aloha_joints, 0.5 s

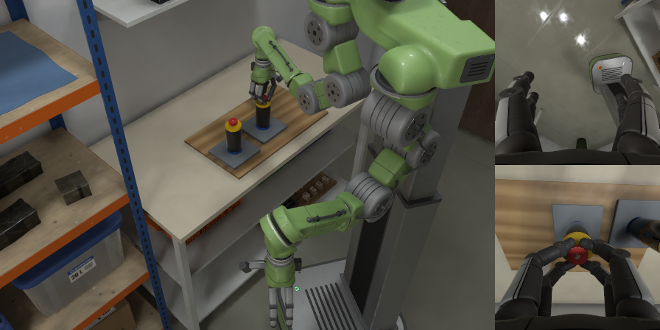R joints 72 -34 70 72 53 -137 -55, 185 -519 163, 1 0 -100, 82 58 1, 4, tips 19 -10 145, 18 11 145, -18 9 145, -18 -9 145. L joints 25 -36 77 76 110 159 164, 378 334 225, 0 0 -100, -20 -98 0, 126, tips 18 74 147, 18 -74 147, -18 -74 147, -18 74 147. Torso joints 825. Base. Camera 595 976 1313, -16 -70 -69, -97 24 -2
[0.432, -0.627, 1.336, 1.330, 1.924, 2.775, 2.863, 1.00, 0.018, 0.074, 0.147, 0.018, -0.074, 0.147, -0.018, -0.074, 0.147, -0.018, 0.074, 0.147, 1.263, -0.586, 1.216, 1.252, 0.919, -2.400, -0.965, 0.03, 0.019, -0.010, 0.145, 0.018, 0.011, 0.145, -0.018, 0.009, 0.145, -0.018, -0.009, 0.145, 0.825, 0.000, 0.000, 0.000]

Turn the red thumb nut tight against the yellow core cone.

[0.432, -0.626, 1.335, 1.330, 1.925, 2.774, 2.864, 1.00, 0.018, 0.074, 0.147, 0.018, -0.074, 0.147, -0.018, -0.074, 0.147, -0.018, 0.074, 0.147, 1.266, -0.698, 1.431, 1.070, 0.827, -2.254, 0.093, 0.00, 0.018, -0.002, 0.142, 0.018, -0.001, 0.140, -0.018, -0.004, 0.139, -0.018, 0.003, 0.140, 0.825, 0.000, 0.000, 0.000]
